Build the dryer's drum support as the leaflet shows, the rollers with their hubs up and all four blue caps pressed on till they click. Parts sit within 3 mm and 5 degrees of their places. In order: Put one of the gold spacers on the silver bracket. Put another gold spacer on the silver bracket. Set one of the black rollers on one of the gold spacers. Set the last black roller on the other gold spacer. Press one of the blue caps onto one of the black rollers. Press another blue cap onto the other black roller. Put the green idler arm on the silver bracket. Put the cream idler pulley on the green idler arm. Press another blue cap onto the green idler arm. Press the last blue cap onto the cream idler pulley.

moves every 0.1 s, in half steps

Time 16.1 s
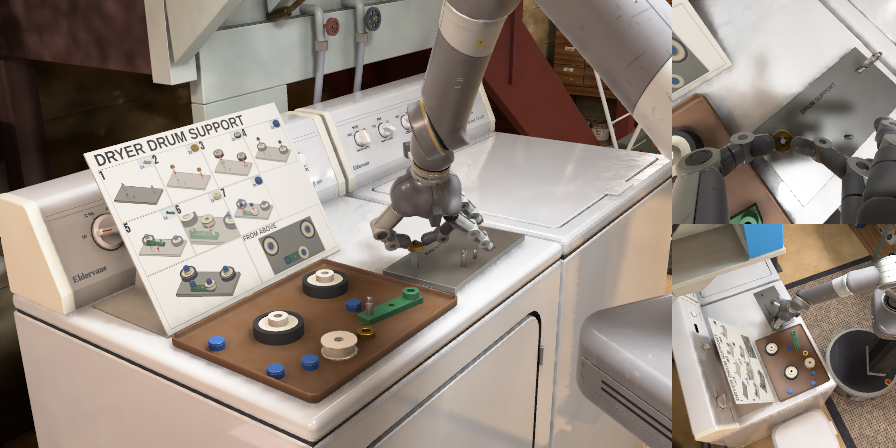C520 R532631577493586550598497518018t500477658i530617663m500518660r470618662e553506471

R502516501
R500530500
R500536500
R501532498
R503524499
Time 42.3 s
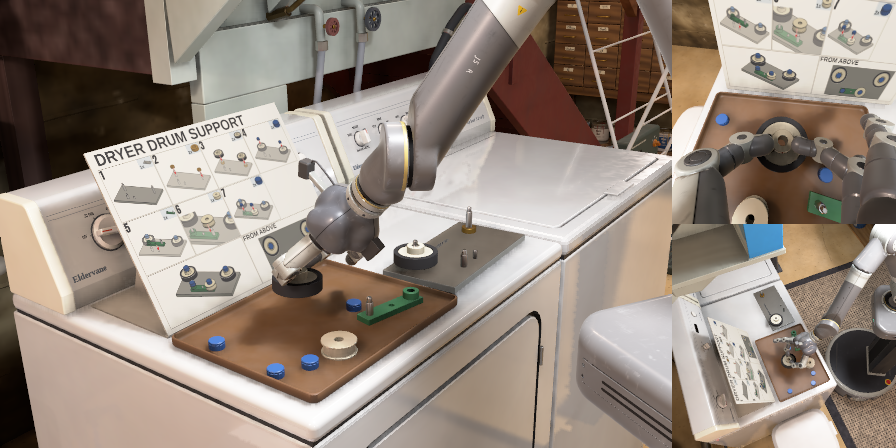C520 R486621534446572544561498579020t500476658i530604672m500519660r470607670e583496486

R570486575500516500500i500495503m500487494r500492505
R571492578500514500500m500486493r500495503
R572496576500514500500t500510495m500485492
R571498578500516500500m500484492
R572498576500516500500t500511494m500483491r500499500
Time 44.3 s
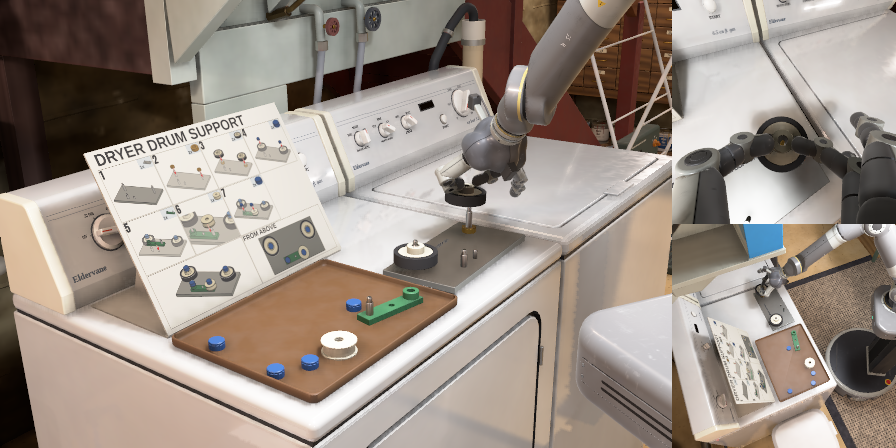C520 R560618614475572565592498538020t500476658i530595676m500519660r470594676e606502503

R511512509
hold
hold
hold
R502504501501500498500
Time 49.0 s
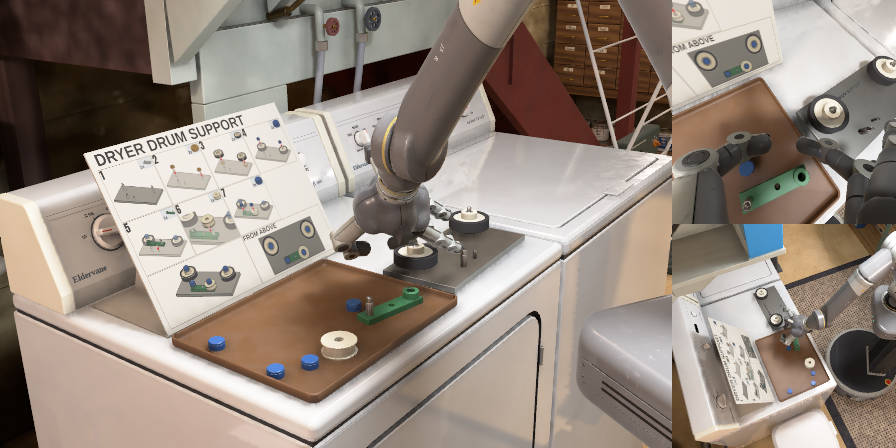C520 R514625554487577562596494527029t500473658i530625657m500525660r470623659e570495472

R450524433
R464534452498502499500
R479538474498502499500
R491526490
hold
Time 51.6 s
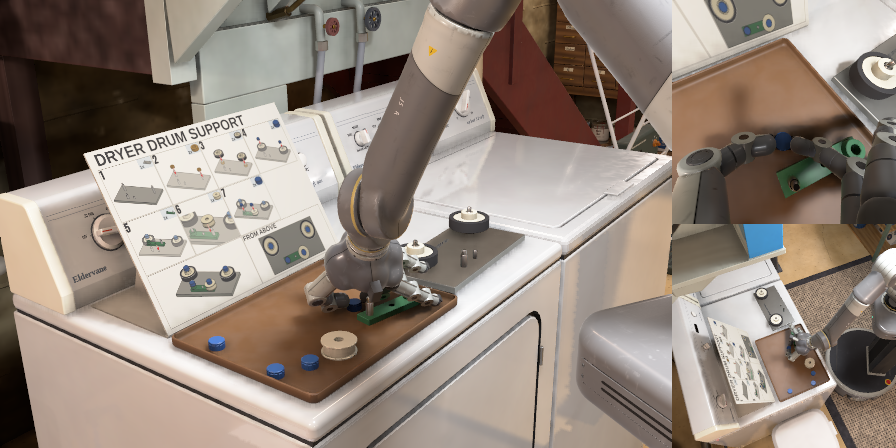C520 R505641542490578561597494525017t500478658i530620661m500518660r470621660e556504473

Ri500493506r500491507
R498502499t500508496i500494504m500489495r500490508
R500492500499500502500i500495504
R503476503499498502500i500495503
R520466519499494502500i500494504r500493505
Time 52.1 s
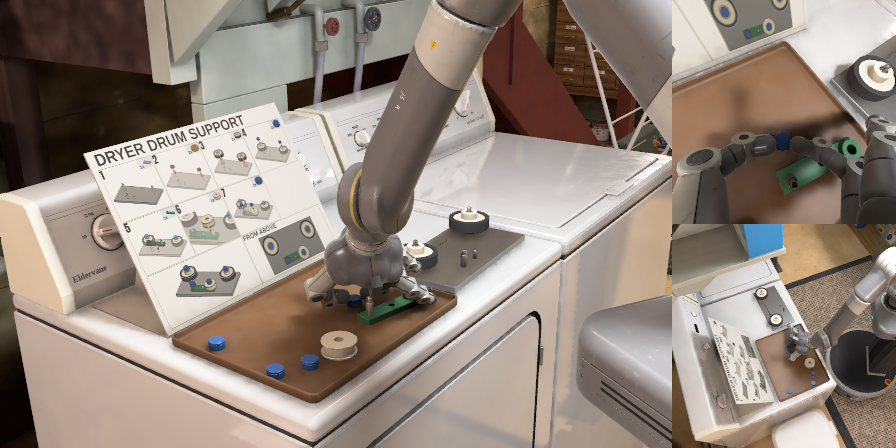C520 R505639542489579561597493525016t500478658i530610669m500518660r470612667e558502472

R542462539499490502500
R557462555499486502500t500507497i500495503m500490495r500497502
R561462561499484502500t500507496i500498501m500488494
R563464561499486502500r500498501
R565468562499486502500i500498501
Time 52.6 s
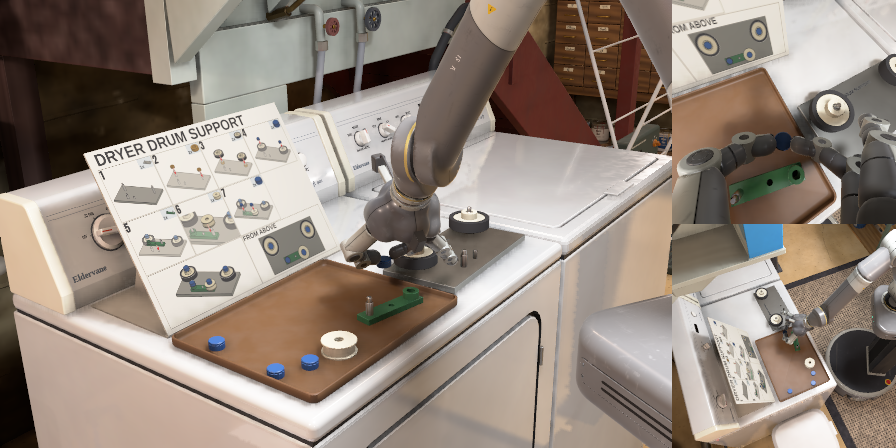C520 R518628555482579559593495536016t500478658i530603673m500518660r470608670e573494474

R562472559499484502500r500498501
R561478556499486502500i500497501r500497502
R553488549499488502500
R538504538499488502500i500498501r500497502
R525514523499490502500i500496502r500499500
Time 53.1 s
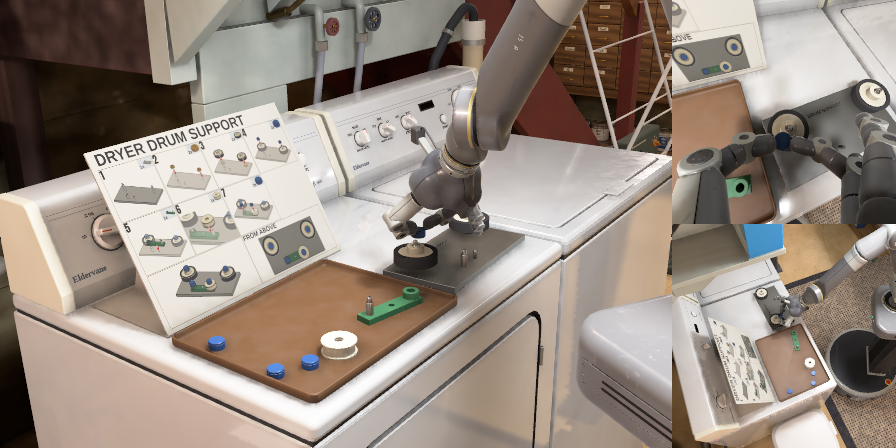C520 R534622570473579555587496549016t500478658i530600674m500518660r470604673e589492482

R512510512
hold
Rt500506497i500498501m500490496r500497501
Rt500504498i500498501m500494497r500495502
R502504501i500499500m500495498
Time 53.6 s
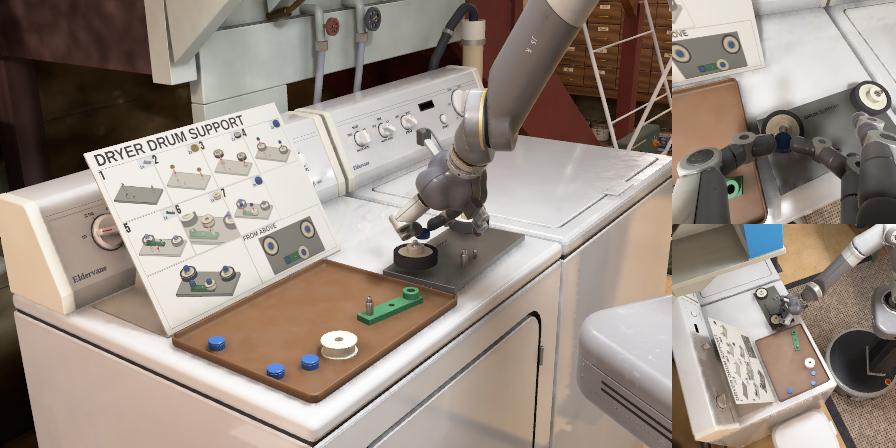C520 R535623572471579554586497551016t500478658i530596676m500518660r470600674e592493485

Rr500496502
R497504507i500501499r500498501
R492508518i500502499
R488512523
R488514519
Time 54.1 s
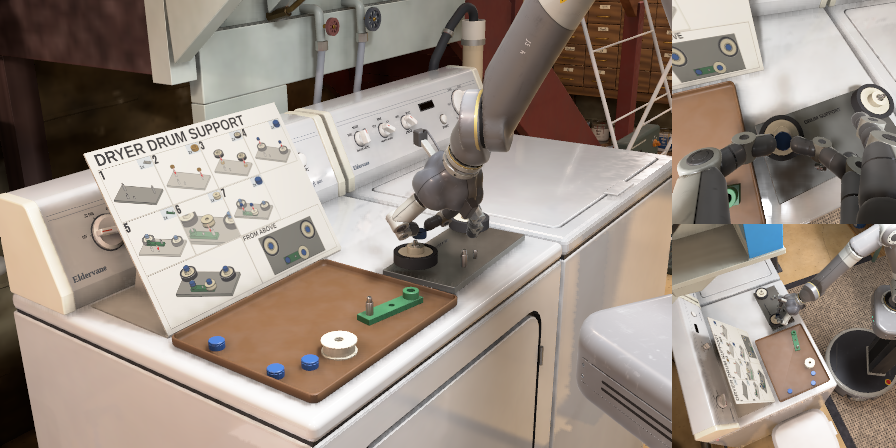C520 R533625575471579554586497551016t500478658i530597675m500518661r470597675e590494487

R493514512
R500518504
R501518503e497504507
R500520500
R500520500
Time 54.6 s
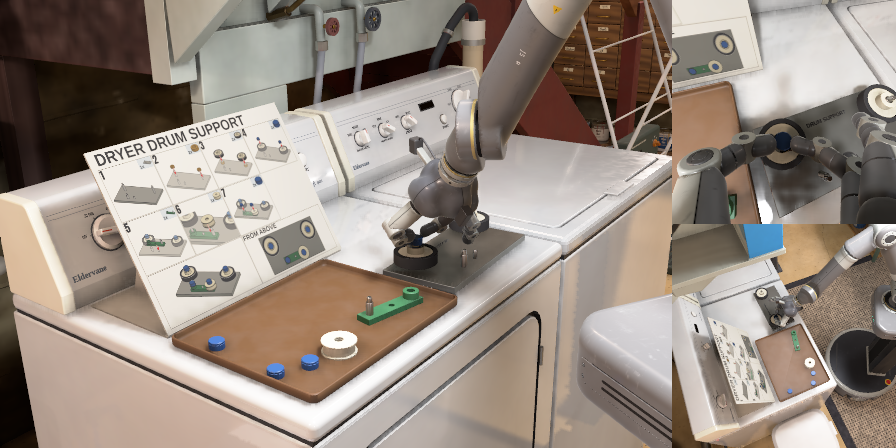C520 R532629577471579554586497551016t500478658i530597675m500518660r470597675e589497491

R503518499
R503518499m500493497
Rt500505498i500499500m500492496r500499500
R503510499m500491496
R503500499t500506498i500498501m500490496r500499501
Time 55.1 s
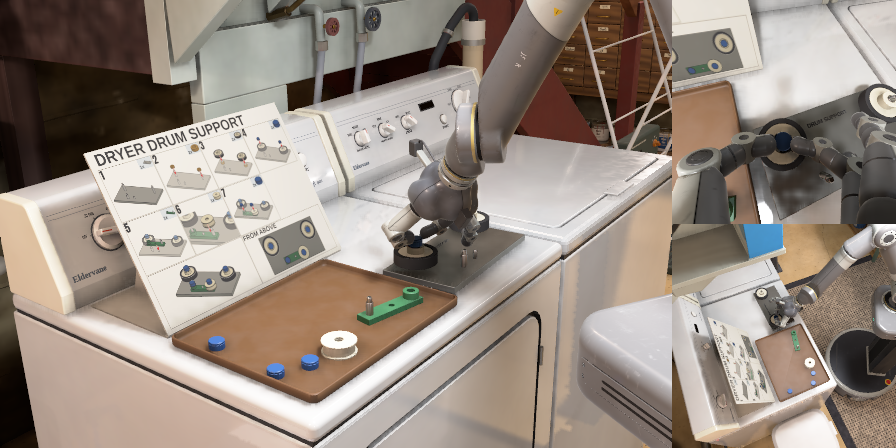C520 R532629577471579555586497551017t500478657i530596676m500518660r470596676e589497492

R503494499t500507497m500489495r500499501
Rm500488494
Rt500508496m500488494
Rt500509496
Rt500508496
Rt500504498m500494497
Rt500499500m500500499
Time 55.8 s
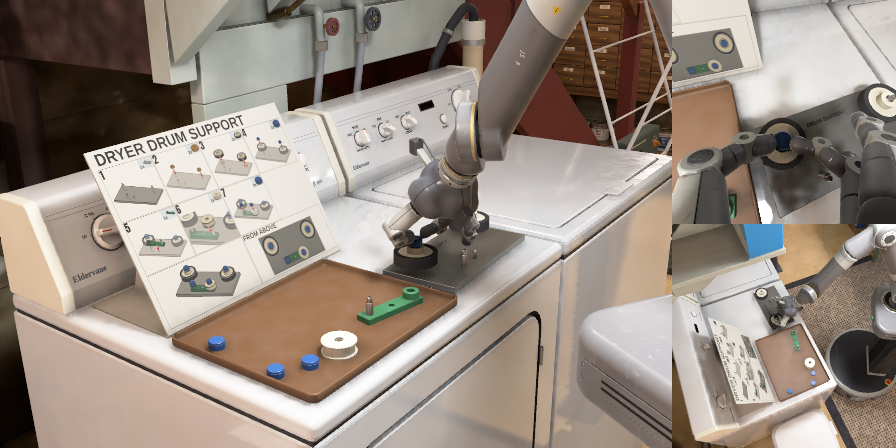C520 R532628576471579554586497551016t500478659i530595676m500517661r470595676e589497491

Rt500498500m500502500
Rt500496500m500504500
R500496496498498499500t500495499m500505500
R497482492498494499500t500497500i500515492m500505500r500514492
R488480473500486500500i500520489r500522487
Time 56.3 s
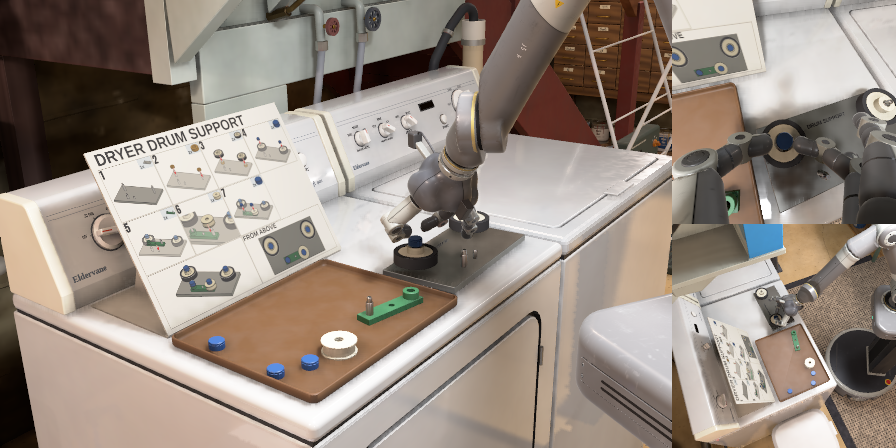C520 R532625575469579553584497554025t500474658i530602673m500522661r470602673e589495488

R472490447500476500500i500519488r500523485
R464500431499468497500t500501500i500515489r500516489
R458504424499466497500i500511491r500509493
R455506420498466499500r500505496
R457506421498466499500i500505496r500502498
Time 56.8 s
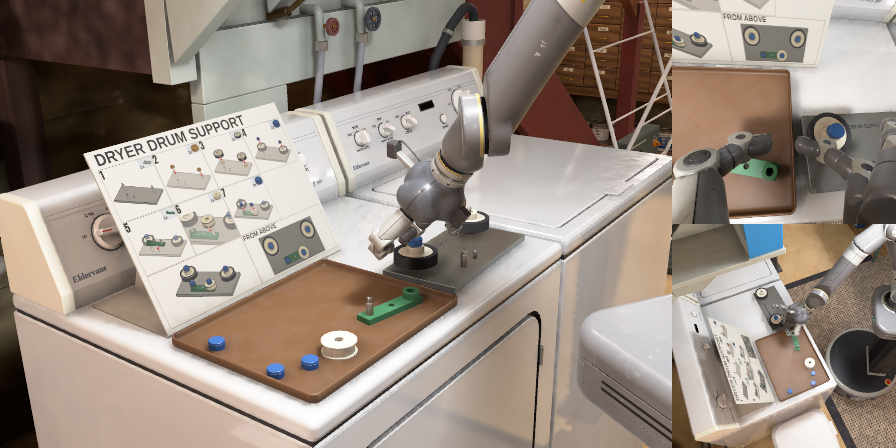C520 R521624555457580542565495576026t500475658i530623659m500524661r470624658e597493487

R457506423498464499500r500501499
R455508422498464499500r500501499
R457508423497464501500r500503497
R457508423497464501500
R456506425498466499500
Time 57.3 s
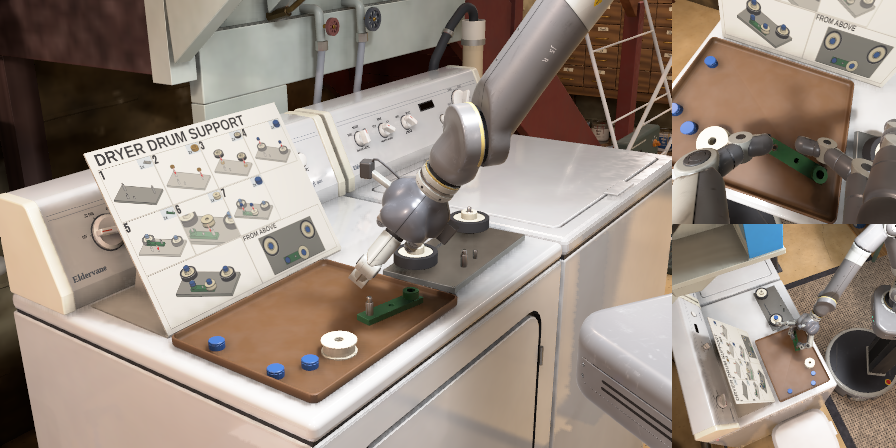C520 R509626534446580525536495593026t500475658i530625657m500524661r470622659e602494490

R455508422498466499500
R455508422498464499500r500504496
R458508426498466499500
R457510427498466499500
R457512427498466499500
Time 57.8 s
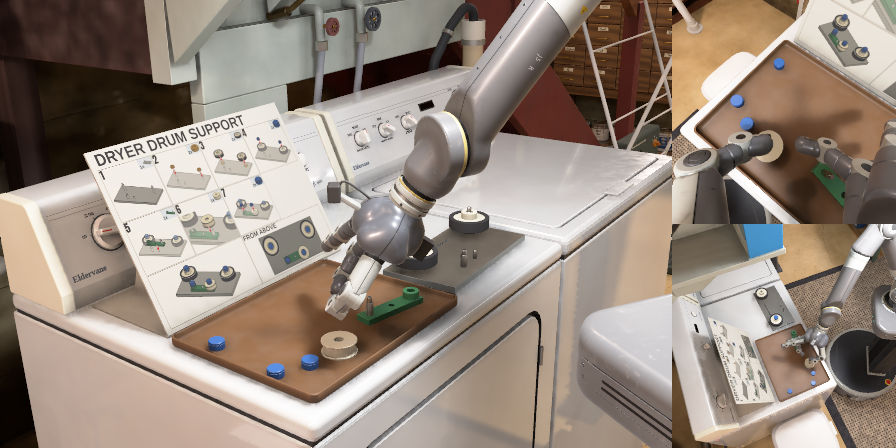C520 R497627514442581508508495600026t500475658i530625657m500524661r470622659e599496494

R463514434498470499500
R466516442500472500500
R472520453500474500500
R481524468498478499500
R490520483498486499500
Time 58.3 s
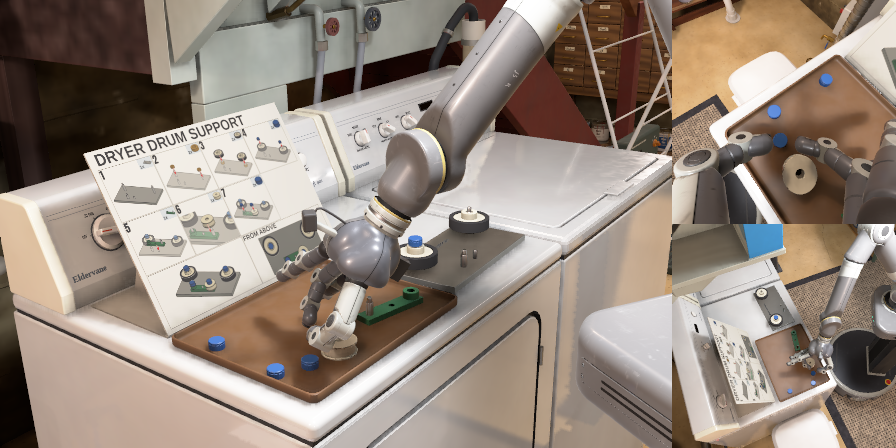C520 R489632499443582492480496598026t500475658i530625657m500524661r470622659e593502500

hold
hold
R502502501
hold
hold
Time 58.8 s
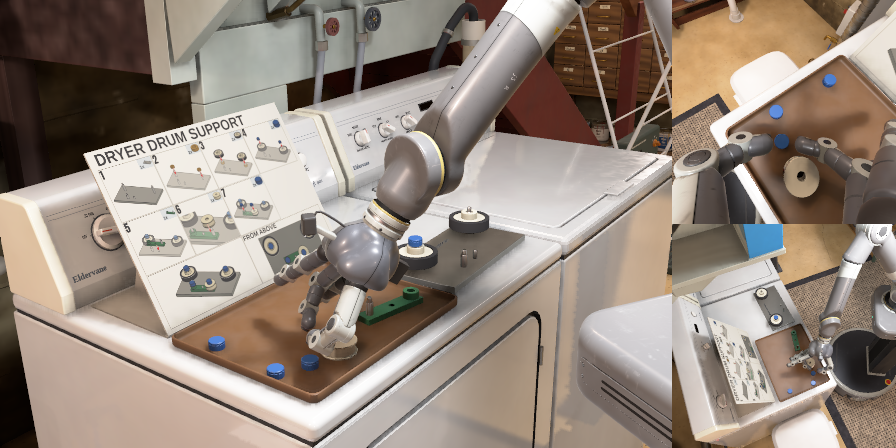C520 R489633499443582492479496598026t500475658i530625657m500524661r470622659e593503502

R498520499
R498538499
R500544500
R502538501
R501522498
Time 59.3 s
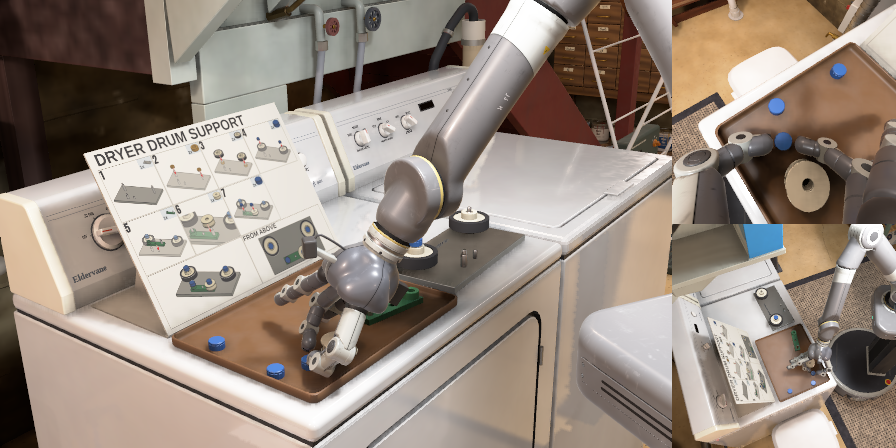C520 R489641499443582491479496598026t500475658i530625657m500524661r470622659e589508507

hold
Rr500502498
Rr500503497
Rt500504500m500495500
Rt500505500m500494500r500503498
hold
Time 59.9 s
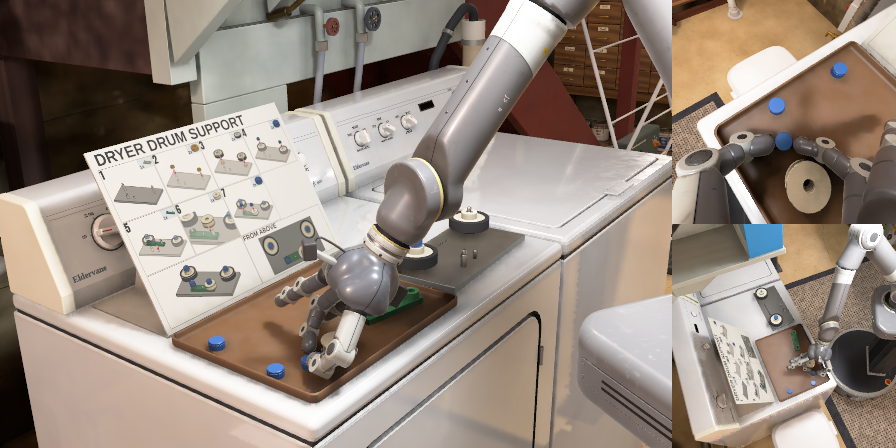C520 R489641499443582492479495598020t500477658i530625657m500520661r470623659e589508507

Rt500504500m500494500
Rt500503500m500494500
Rt500500499m500496498r500500501
R500504500t500503497i500496503m500492495r500494505
Rt500506495i500493506m500489492r500493506
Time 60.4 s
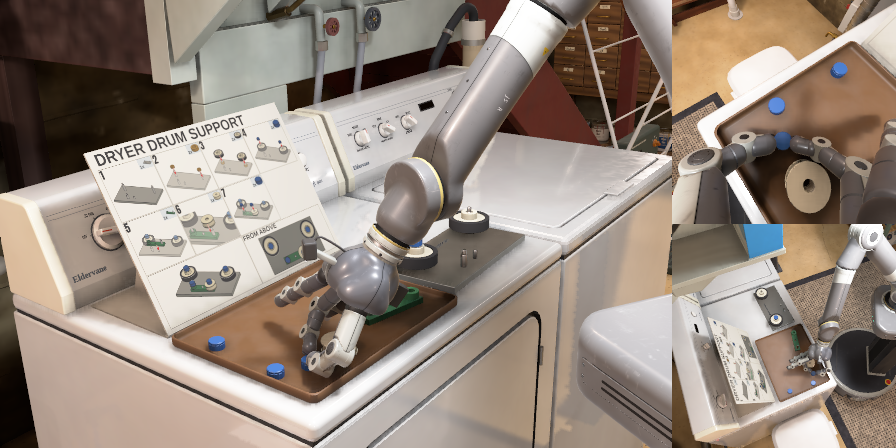C520 R489641499443582492480496598016t500478659i530625657m500517661r470625657e589508507

Ri500493506m500489493r500490508
Rt500508496i500492506m500487494r500491507
R499500497i500492506r500491507
R500482496497502501500i500492506m500488494r500492506
R503460499496506500500i500492505r500493505
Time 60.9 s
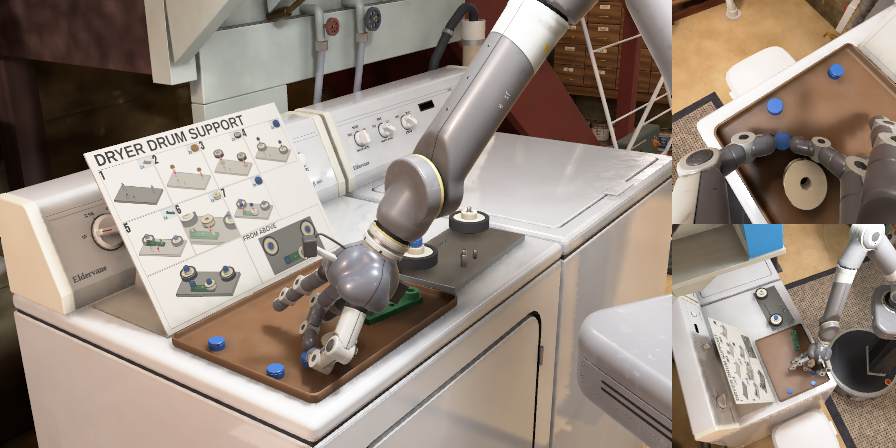C520 R489639499443582493480495598016t500478658i530612667m500517661r470611668e589506505

R513438516497516501500i500492505
R526426537498524499500i500493504
R540438558498528499500i500492504
R550458573500530500500
R556476584499528502500i500494503
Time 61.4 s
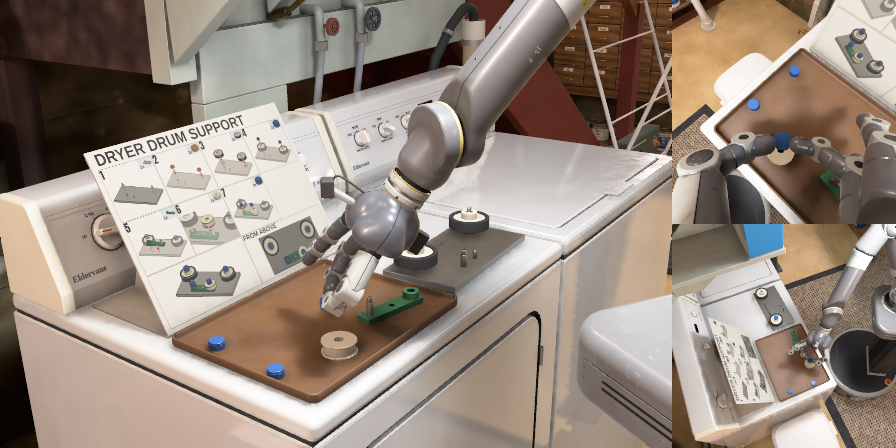C520 R497623511443582505503496600016t500478658i530600674m500517661r470605672e601494491

R557488587499526502500i500494502
R559496588500524500500
R559498588500524500500
R559500588500524500500
R559500588500524500500
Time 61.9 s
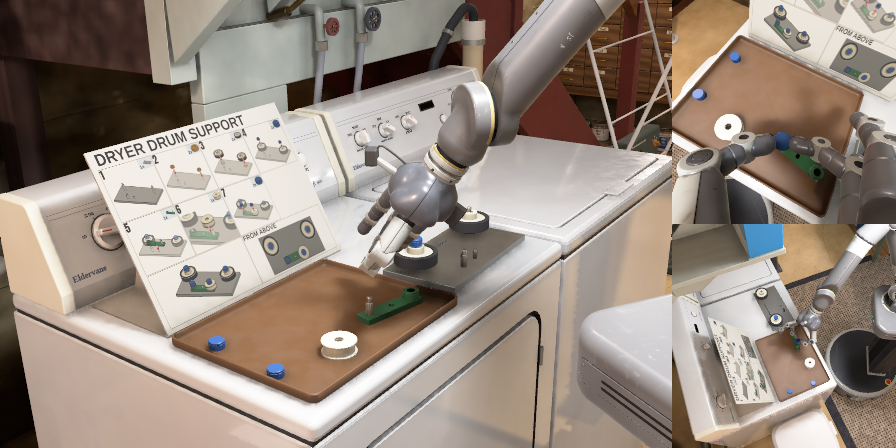C520 R513620535445581518526497597016t500478658i530594676m500517661r470605672e611494491

R559500588500524500500
R559500588501526498500
R559500588501526498500
R557500585500524500500
R559502588500524500500
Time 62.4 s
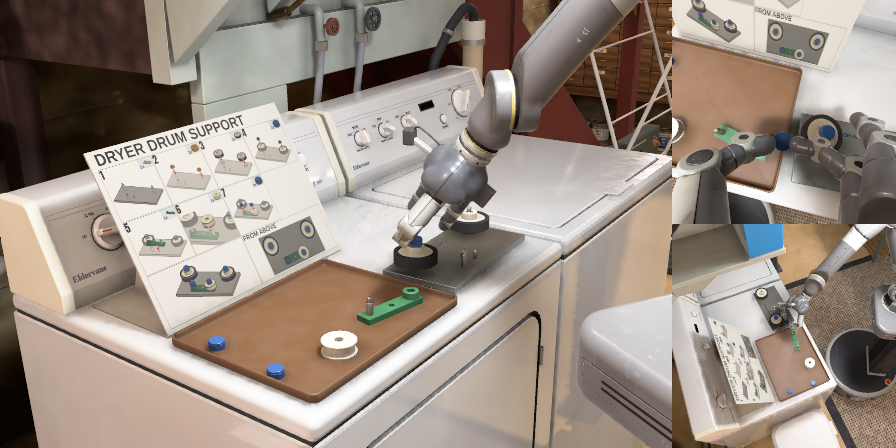C520 R529620560450582529548497588016t500478658i530594676m500517661r470605672e615494492

R559500588500524500500
R556500584501524498500
R557500585501526498500
R559500588500526500500
R559502588500524500500
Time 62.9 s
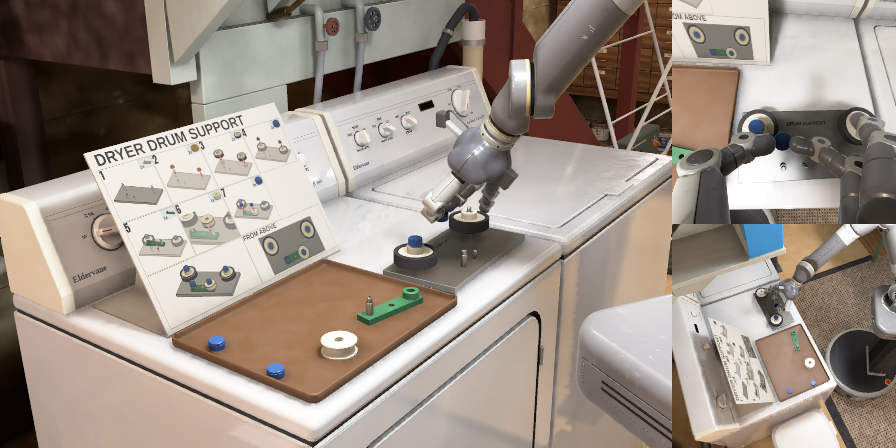C520 R546619584458582539567498574016t500478658i530594676m500517661r470605672e614497496

R557502585503524499500
R556504584503524499500
R551506580501524498500
R549512575500524500500
R539520558502520501500
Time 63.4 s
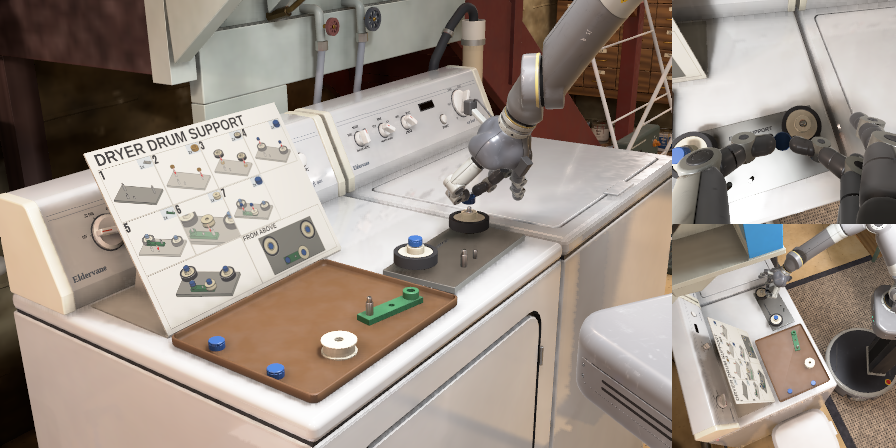C520 R559620605467582547580498560016t500478658i530594676m500517661r470605672e610502503

R526526537503516499500
R512518518
R502506505501504498500
hold
hold
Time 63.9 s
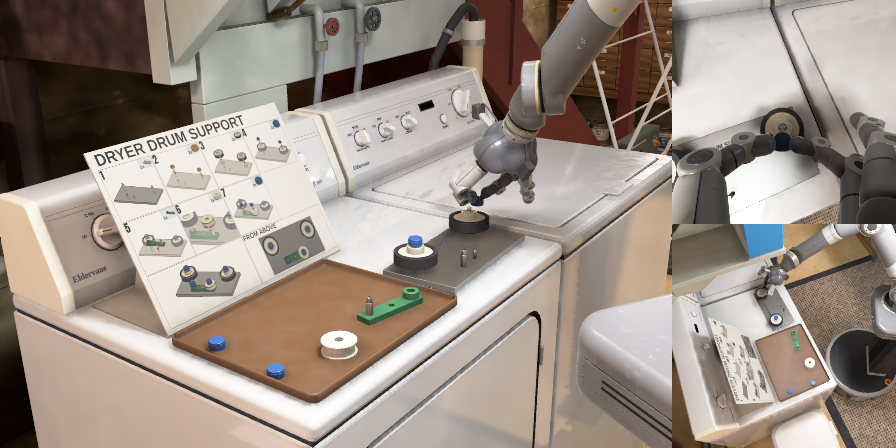C520 R565624612472582550586497551016t500478658i530594676m500517661r470605672e607504506

hold
hold
R493504510
R487508521
R485512524
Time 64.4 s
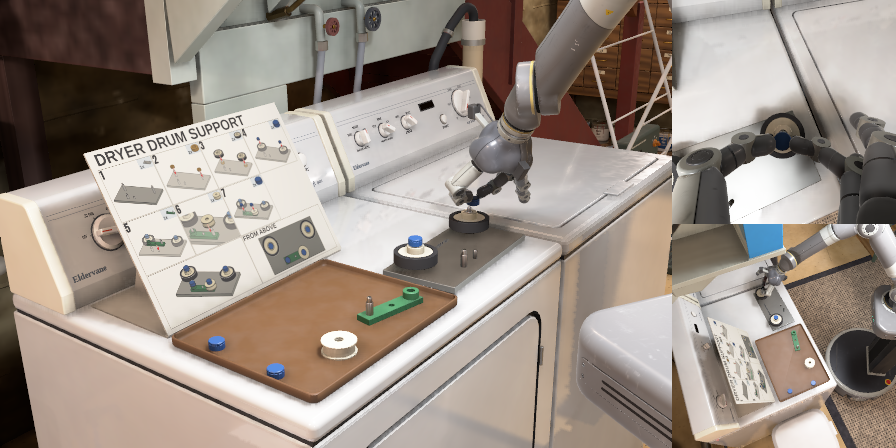C520 R563624615473582550586497551016t500478658i530594676m500517661r470605672e606506508

R490514519
R496514509
R499518502
R500518500
R500518500
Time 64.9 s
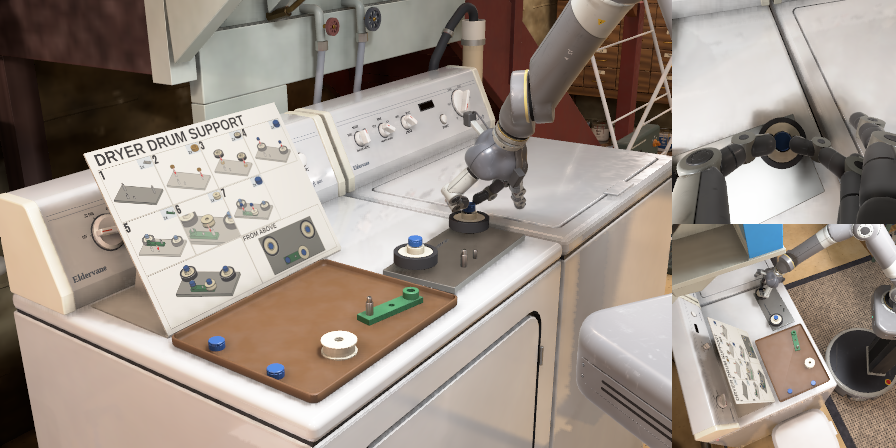C520 R562628617473582550586497551016t500478658i530594676m500517661r470605672e604509511

R500518500
R501522498
hold
hold
R501508498
R501498498
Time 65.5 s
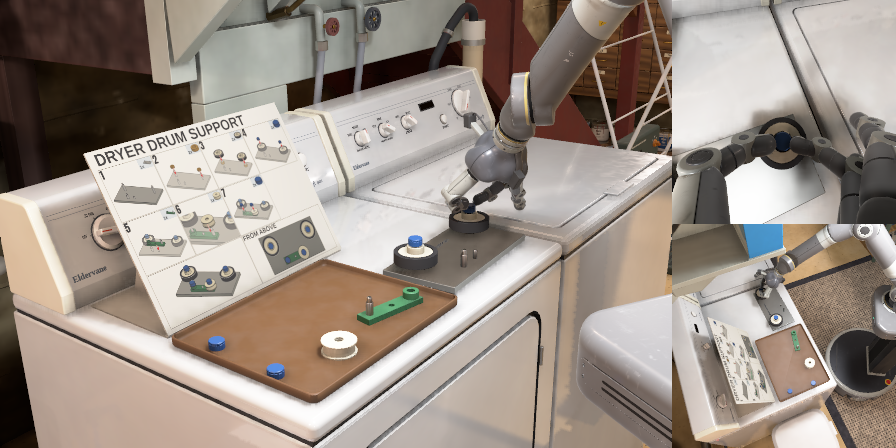C520 R562629617473582551586497551016t500478658i530594676m500517660r470605672e605509511

R501496498
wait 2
Rt500504498m500494497r500501499
Rt500500499m500500499r500501500
Rt500498500m500502500r500501500
R500496500t500497500m500503500
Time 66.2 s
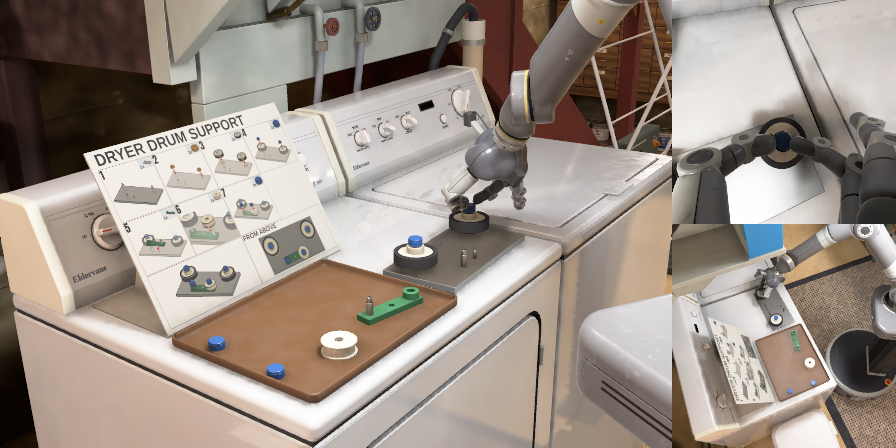C520 R562628617473582550586497551017t500478658i530594676m500517660r470605672e605509511

R498488495500496500500t500495500i500502499m500505500r500502499
R494478489500490500500t500495500i500516492m500508500r500509494
R485480470499480497500i500519490m500506500r500515489
R475492451497472497500i500522487r500512491
R467498440498466495500i500516489r500507494
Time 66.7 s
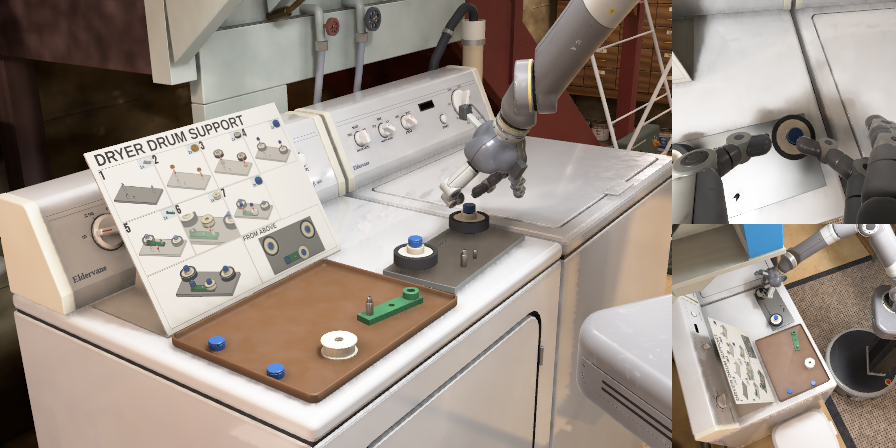C520 R559624612468583547580496560029t500473658i530610668m500525661r470615665e609505508

R467500438498464495500i500510492r500506494e536490487
R466502438497464497500i500505495m500500499r500506495
R467504438497464497500i500503497
R466504438497464497500i500503497r500503498
R465502440498466495500i500503497
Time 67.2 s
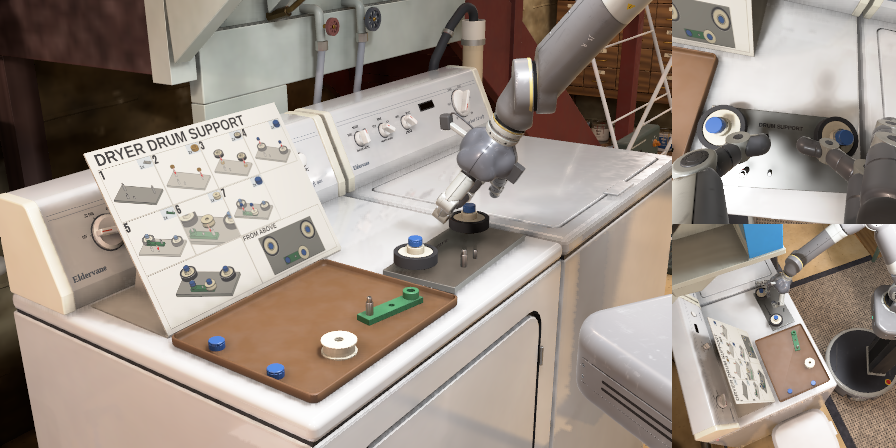C520 R549624593458585532552494585031t500472658i530620661m500525660r470625657e616503505

R467502440498464495500i500503497
R465504440497464497500i500503497
R467506438495464496500i500503497
R467504440496464494500i500503497
R466502442498466495500i500503497
